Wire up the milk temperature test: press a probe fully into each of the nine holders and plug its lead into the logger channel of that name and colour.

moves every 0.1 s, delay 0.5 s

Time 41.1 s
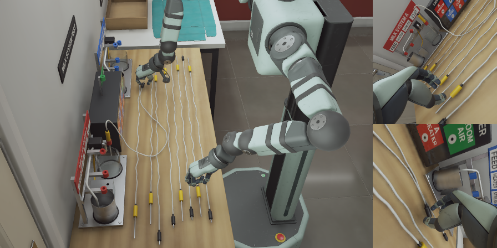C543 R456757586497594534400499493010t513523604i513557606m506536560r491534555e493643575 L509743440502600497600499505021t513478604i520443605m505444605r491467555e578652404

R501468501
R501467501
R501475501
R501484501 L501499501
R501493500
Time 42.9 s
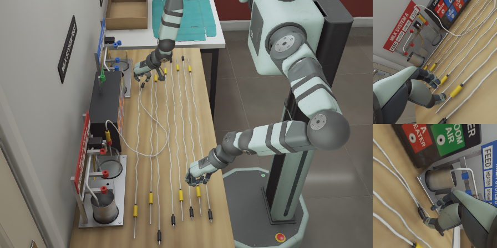C543 R454755585502594535400500505011t513523604i513557606m505536562r491534555e494642573 L509743440502600497600499505021t513478604i520443605m505444605r491467555e578652404

hold
hold
R500500501
R500501502
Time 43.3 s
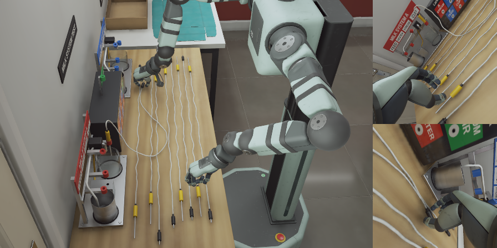C543 R454759585502594535400500508011t513523604i513557606m505536562r491534555e493646573 L509743440501600497600499505021t513478604i520443605m505444605r491467555e578652404

hold
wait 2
R500500501
R500501502
hold
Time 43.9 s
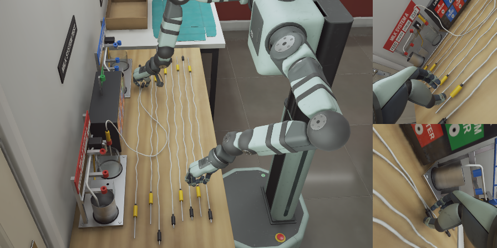C543 R453759585502594535400500508011t513523604i513557606m505536562r491534555e493647573 L509743440502600497600499505021t513478604i520443605m505444605r491467555e578652404

hold
Ri499499500
Rt500503500i500495500
Rt500504500i500494500
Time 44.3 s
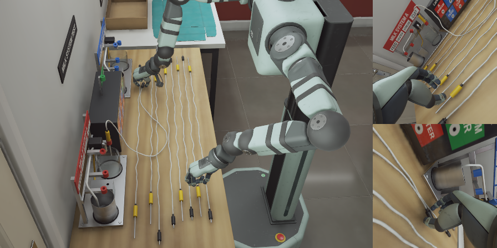C543 R453760585502594535400500508011t513523604i513557606m505536562r491534555e493647573 L509743440502600497600499505021t513478604i520443605m505444605r491467555e578652404

Ri501494500
Rt500504500i501493500
Rt500504500i501493500
Ri501493499
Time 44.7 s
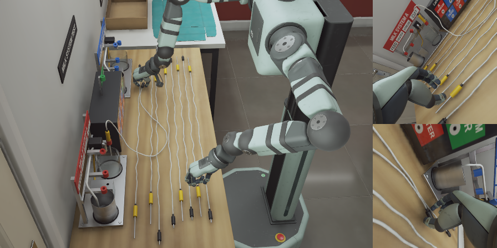C543 R453760585502594535400500508011t513523604i513556606m505536562r491534555e493647573 L509743440502600497600499505021t513478604i520443605m505444605r491467555e578652404

Rt500501500
Rt501509497i502487495m500500499r500500499
Rt501517494i503480492m500500497r500500497
Rt502522491i504477489
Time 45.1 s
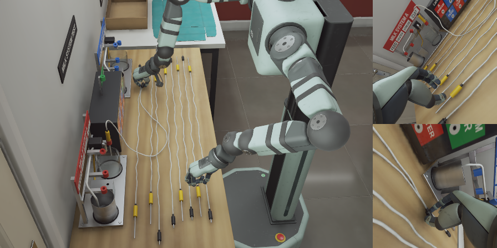C543 R453760586502594535400499508004t513527604i513550606m505536562r491534555e493647573 L509743440502600497600499505021t513478604i520443605m505444605r491467555e578652404

Rt502521492
Rm501500497r500500498
Rr500500498
Rr500500498
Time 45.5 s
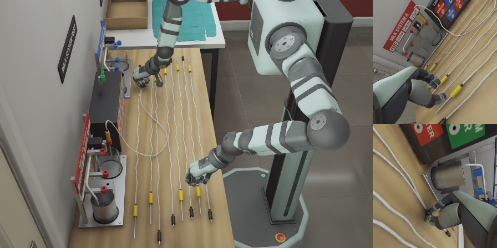C543 R453760586502594535400499508002t513528604i514547606m505536562r491534555e493647573 L509743440502600497600499505021t513478604i520443605m505444605r491467555e578652404

Rm500500498r500498498
hold
hold
hold
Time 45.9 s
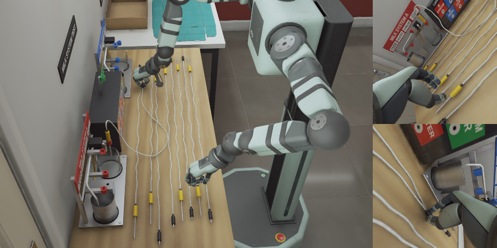C543 R453760585502594535400500508000t511529604i514546606m505536558r491534552e493647573 L509743440502600497600499505021t513478604i520443605m505444605r491467555e578652404

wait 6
R501497500
R502494499
R503488497
R504483496
R504479495
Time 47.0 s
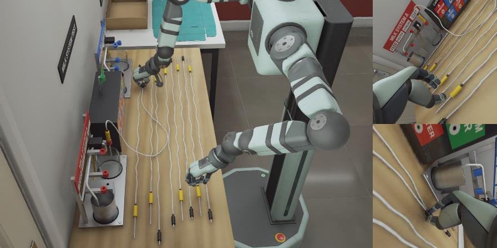C543 R453760585502594535400500508000t511529604i514546606m506537556r491532549e493647573 L509743440502600497600499505021t513478604i520443605m505444605r491467555e578652404

R504480495
R503487497
hold
hold
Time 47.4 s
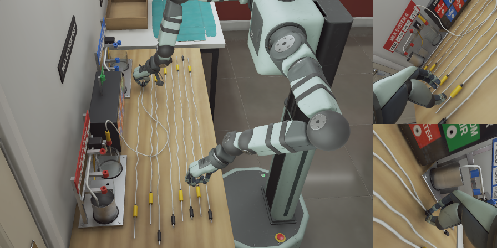C543 R454757585502594535400500508000t511529604i514546606m506537556r491532549e493645573 L509743440502600497600499505021t513478604i520443605m505444605r491467555e578652404

hold
hold
R502486497499496501500
R504472491498492501500
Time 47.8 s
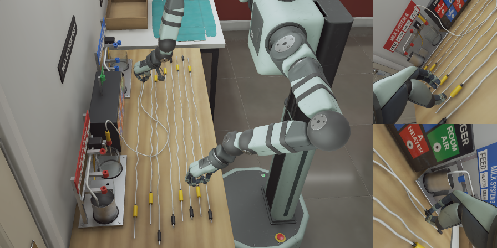C543 R455750582502594535400500508000t511529604i514546606m506537556r491532549e494638571 L509743440502600497600499505021t513478604i520443605m505444605r491467555e578652404

R510463483496489502500
R517461474494488503500
R522465467491489504500
R526471463488490505500
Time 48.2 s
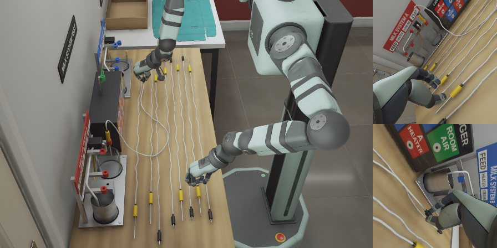C543 R455750582502594535400500508000t511529604i514546606m506537556r491532549e494638571 L509743440502600497600499505021t513478604i520443605m505444605r491467555e578652404

R527474462487491505500
R527476462487491504500
R521484464490488504500
R513492468495484504500
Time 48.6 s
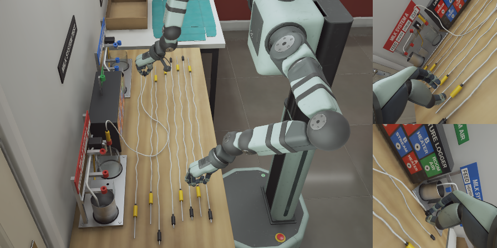C543 R458736575495596529400496493000t511529604i514546606m506537556r491532549e499623572 L509743440502600497600499505021t513478604i520443605m505444605r491467555e578652404

R505501475500482503500
R498507482503481502500
R496509485504481502500
R496509485504481503500
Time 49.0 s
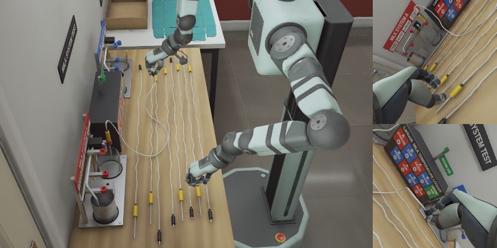C543 R469724558485598510403487480000t511529604i514546606m506537556r491532549e505611571 L509743440502600497600499505021t513478604i520443605m505444605r491467555e578652404

R496509485504481503500
R496509484504481502500
R496510484505481502500
R496510485505481503500
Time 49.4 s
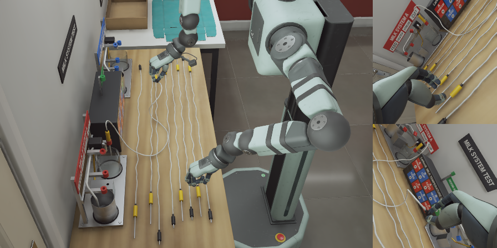C543 R472723546479598503412482457000t511529604i514546606m506537556r491532549e504612572 L509743440502600497600499505021t513478604i520443605m505444605r491467555e578652404

R496509485504481503500
R496509485504481502500
R496509485505481502500
R496509485505481503500
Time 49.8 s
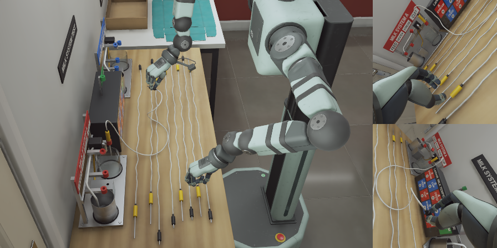C543 R469727539475597502427483433000t511529604i514546606m506537556r491532549e502616572 L509743440501600497600499505021t513478604i520443605m505444605r491467555e578652404

R495511485504481503500
R493513486505481502500
R490518486505482501500e493523497
R487523487505482501500e490531504
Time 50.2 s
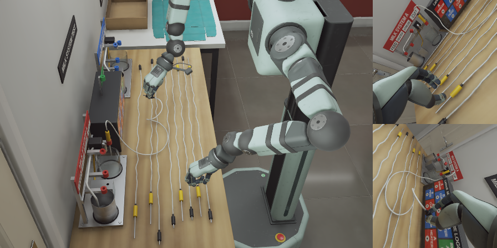C543 R467732531471596501450486415000t511529604i514546606m506537556r491532549e500621570 L509743440502600497600499505021t513478604i520443605m505444605r491467555e578652404

R485525490505484501500e492533502
R486522492504487501500e496530496
R491516493503491501500e498523495
R495510496502494501500
